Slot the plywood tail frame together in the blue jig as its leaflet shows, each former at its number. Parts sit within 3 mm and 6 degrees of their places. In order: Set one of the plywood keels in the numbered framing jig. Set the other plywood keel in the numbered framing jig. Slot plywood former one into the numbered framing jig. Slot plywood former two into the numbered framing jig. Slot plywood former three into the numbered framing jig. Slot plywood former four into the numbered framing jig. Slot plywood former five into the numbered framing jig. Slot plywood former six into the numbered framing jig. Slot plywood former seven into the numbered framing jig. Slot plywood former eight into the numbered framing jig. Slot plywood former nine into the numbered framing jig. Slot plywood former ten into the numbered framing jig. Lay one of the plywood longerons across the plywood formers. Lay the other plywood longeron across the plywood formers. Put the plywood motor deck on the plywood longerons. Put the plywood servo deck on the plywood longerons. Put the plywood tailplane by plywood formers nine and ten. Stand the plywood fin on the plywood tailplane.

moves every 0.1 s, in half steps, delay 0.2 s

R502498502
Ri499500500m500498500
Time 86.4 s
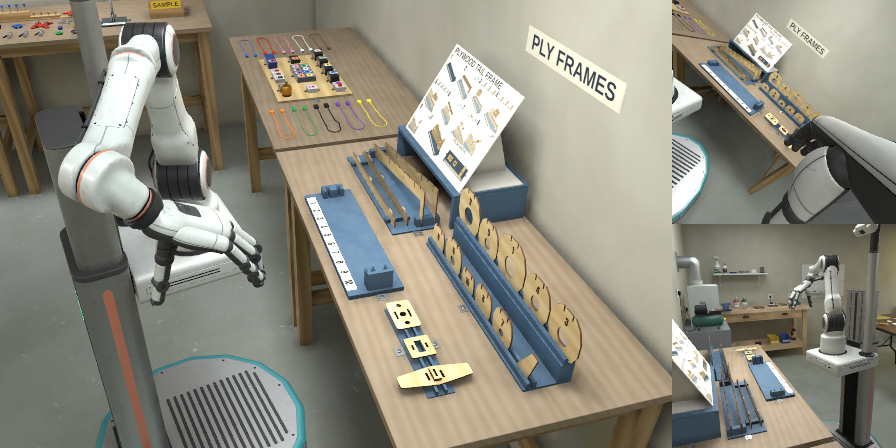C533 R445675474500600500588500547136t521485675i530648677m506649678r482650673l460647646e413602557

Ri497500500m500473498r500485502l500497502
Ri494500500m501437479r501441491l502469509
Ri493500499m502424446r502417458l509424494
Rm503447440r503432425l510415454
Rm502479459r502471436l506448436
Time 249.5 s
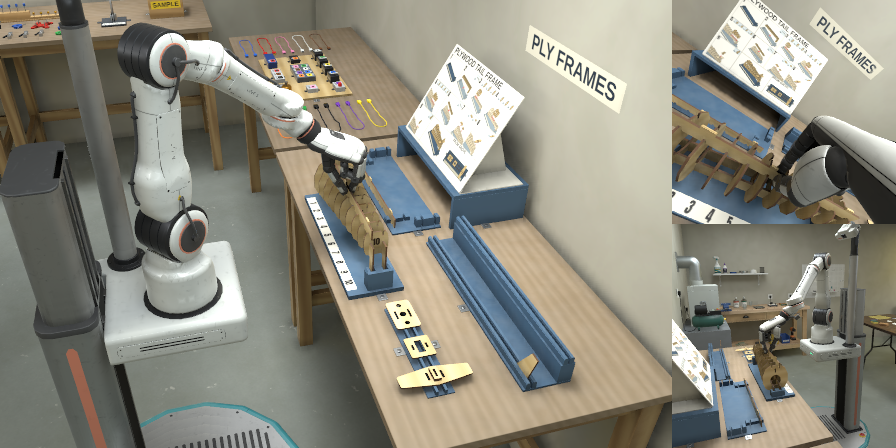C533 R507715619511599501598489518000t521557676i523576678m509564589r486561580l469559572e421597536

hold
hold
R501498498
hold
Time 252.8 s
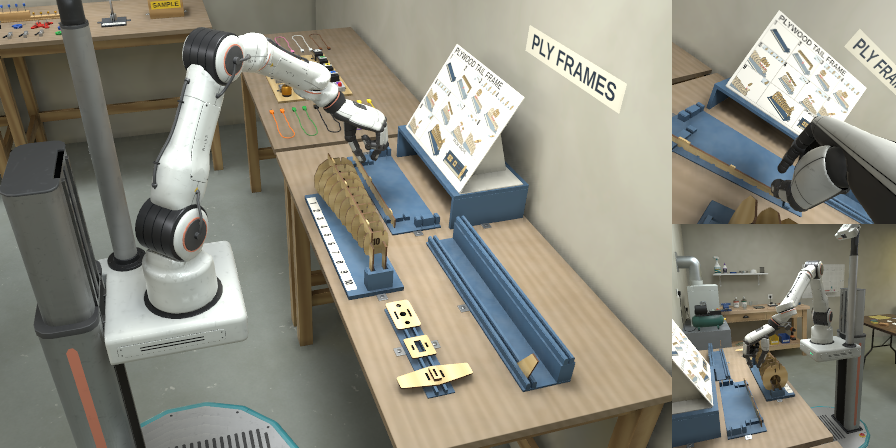C533 R524720670510599501598490519002t521549677i522584678m509562606r486557594l469555584e443615579

R509580535
R503570516
R501552503
R501542498
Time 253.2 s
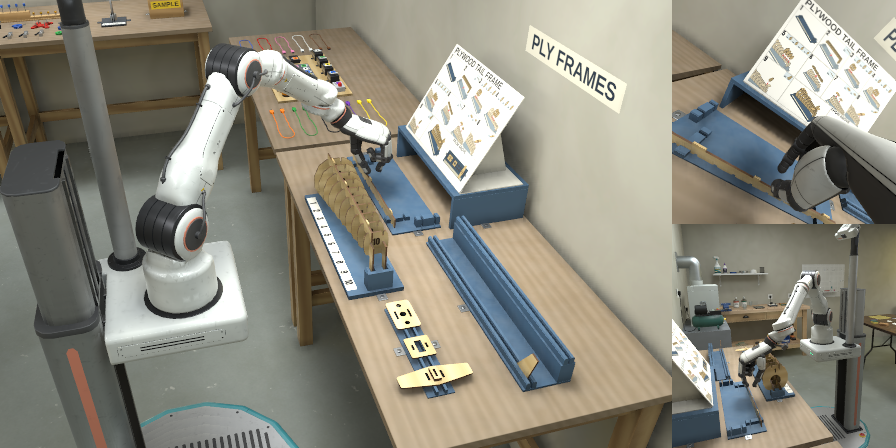C533 R527737681511599501598489519002t521549677i522584678m509562606r486557594l469555584e448626589

R499532496
R499526496
R499514497
hold
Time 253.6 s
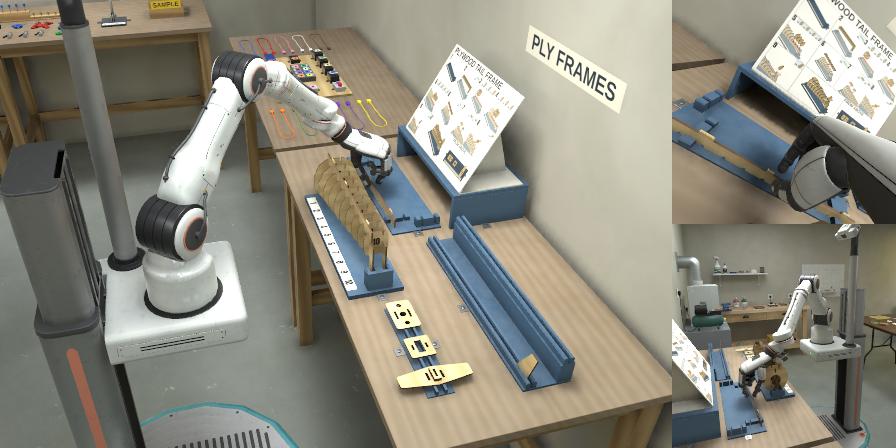C533 R527746681512599502597488519002t521549677i522584678m509562606r486557594l469555584e449630592

hold
hold
Rt500502500
Rt500506500i500497501
hold
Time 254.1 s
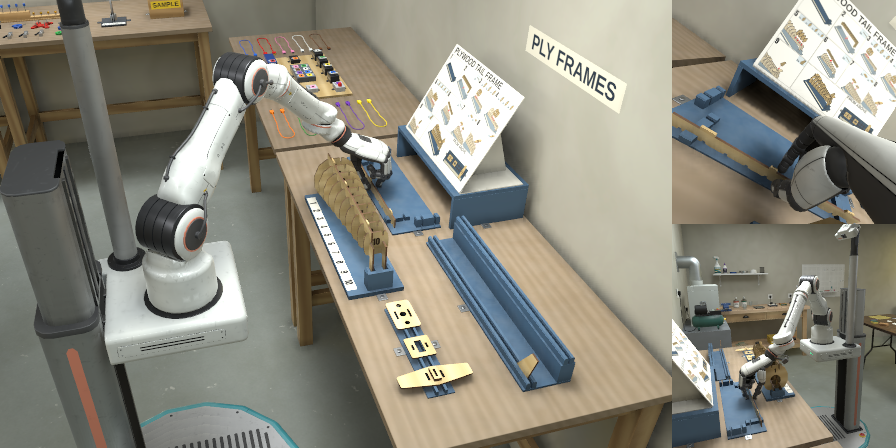C533 R527748681512599502597488519002t521549677i522584678m509562606r486557594l469555584e449630592

Rt500506500i500495500
Rt500501500i501493500
Ri501493500
Rt500504499i500498499
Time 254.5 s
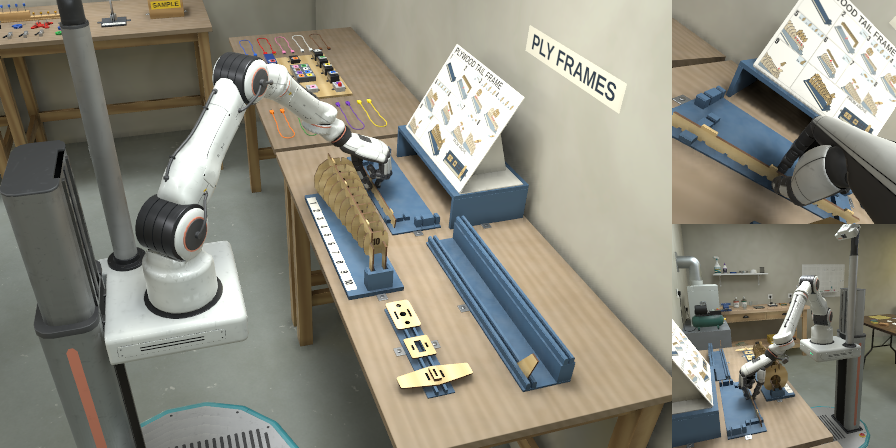C533 R527748681512599502597488519000t521554677i523580679m509562606r486557594l469555584e449630592

R499490497t501509497i501494497m500500498r500500499l501500499
R499480497t502515495i502490495m500499495r500500496l501501496
R499470497t502517494i503486494
R499468497m500500495r500500496l501501496
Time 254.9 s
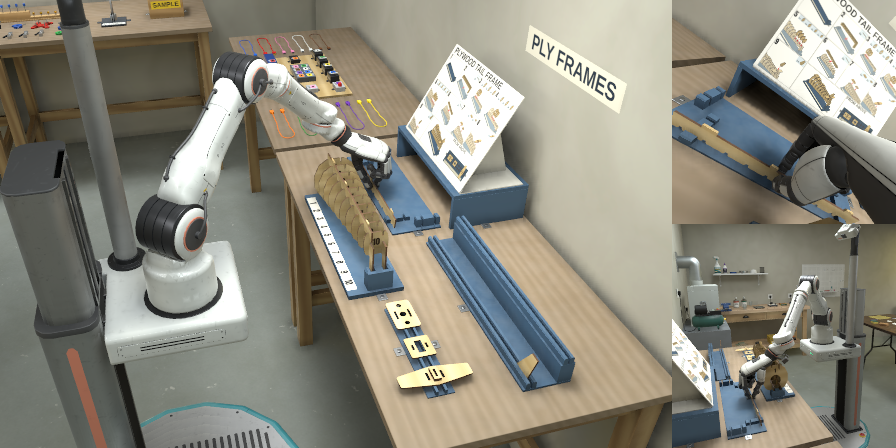C533 R527746681512599502597488519000t521556676i523577678m509562603r486557592l470556583e449629591

R498456493i502486495m500500495r500500496l501501497
R498440489r500500496l501501497
R495426473m501500496r500501496l500501497
R492418457m501500496r500501496l500501497
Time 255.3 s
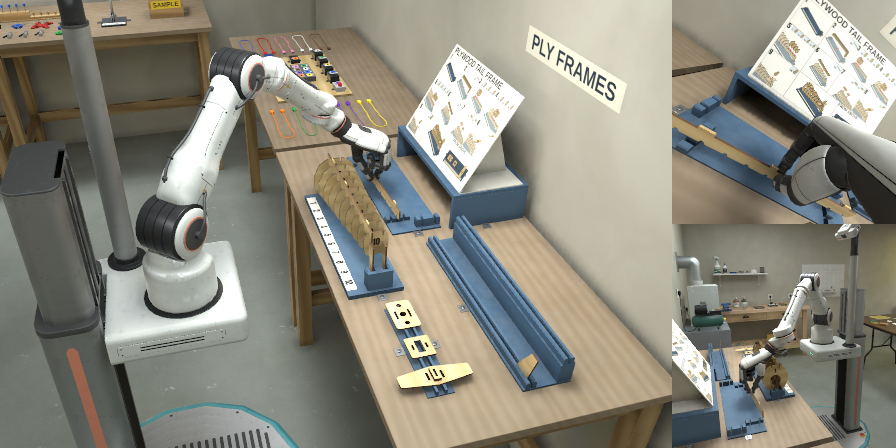C533 R527739680512599502597488519000t521557676i524577678m509562598r486557587l470557578e448626589

R487418439
R485426427m500500496r499501496l500501497
R484436416499502502500
R484444412m500501497r499501497l500501498
